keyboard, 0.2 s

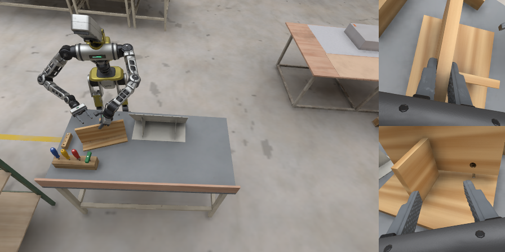R -647 1327 1011, 69 32 -65, -68 0 -73, 60. L -509 1259 907, -54 82 -19, -33 0 94, 16. Base. Camera 1437, 8 79 60, 100 -10 0

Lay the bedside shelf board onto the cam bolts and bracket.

L> f11 x15
